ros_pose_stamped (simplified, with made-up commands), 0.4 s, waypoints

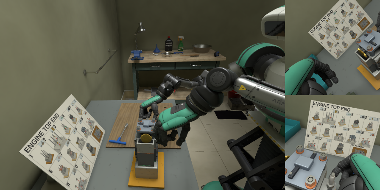R 584 15 200, 3 47 -88, 100 -8 0, 7, tips 11 32 123, 17 64 125, 7 43 71, -10 40 62, -21 39 56. L 508 248 314, -2 0 -100, -99 17 2, 24, tips 15 -28 124, 24 -66 125, 6 -67 125, -10 -40 66, -21 -39 59. Base. Camera 562 617 646, 6 -89 -44, -100 -5 -4
right_pose: {position: {x: 0.5840, y: 0.0149, z: 0.2002}, orientation: {x: -0.713, y: -0.658, z: -0.177, w: 0.165}}
right_gripper: {position: 0.0067}
right_thumb: {thumb_x: 0.0110, thumb_y: 0.0321, thumb_z: 0.1228}
right_index: {index_x: 0.0168, index_y: 0.0642, index_z: 0.1252}
right_middle: {middle_x: 0.0066, middle_y: 0.0434, middle_z: 0.0709}
right_ring: {ring_x: -0.0095, ring_y: 0.0403, ring_z: 0.0625}
right_little: {little_x: -0.0210, little_y: 0.0393, little_z: 0.0560}
left_pose: {position: {x: 0.5081, y: 0.2480, z: 0.3141}, orientation: {x: 0.644, y: -0.765, z: -0.008, w: 0.007}}
left_gripper: {position: 0.0236}
left_thumb: {thumb_x: 0.0148, thumb_y: -0.0276, thumb_z: 0.1241}
left_index: {index_x: 0.0239, index_y: -0.0658, index_z: 0.1250}
left_middle: {middle_x: 0.0060, middle_y: -0.0666, middle_z: 0.1248}
left_ring: {ring_x: -0.0098, ring_y: -0.0405, ring_z: 0.0662}
left_little: {little_x: -0.0210, little_y: -0.0393, little_z: 0.0593}
base: {forward: 0.0000, left: 0.0000, turn_left: 0.000}

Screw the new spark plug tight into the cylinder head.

right_pose: {position: {x: 0.5861, y: 0.0148, z: 0.2018}, orientation: {x: -0.533, y: -0.811, z: -0.132, w: 0.205}}
right_gripper: {position: 0.0115}
right_thumb: {thumb_x: 0.0143, thumb_y: 0.0282, thumb_z: 0.1240}
right_index: {index_x: 0.0154, index_y: 0.0651, index_z: 0.1252}
right_middle: {middle_x: 0.0066, middle_y: 0.0434, middle_z: 0.0734}
right_ring: {ring_x: -0.0095, ring_y: 0.0403, ring_z: 0.0649}
right_little: {little_x: -0.0211, little_y: 0.0393, little_z: 0.0584}
left_pose: {position: {x: 0.5085, y: 0.2479, z: 0.3140}, orientation: {x: 0.644, y: -0.765, z: -0.008, w: 0.007}}
left_gripper: {position: 0.0238}
left_thumb: {thumb_x: 0.0150, thumb_y: -0.0274, thumb_z: 0.1239}
left_ring: {ring_x: -0.0099, ring_y: -0.0406, ring_z: 0.0662}
left_little: {little_x: -0.0208, little_y: -0.0392, little_z: 0.0593}
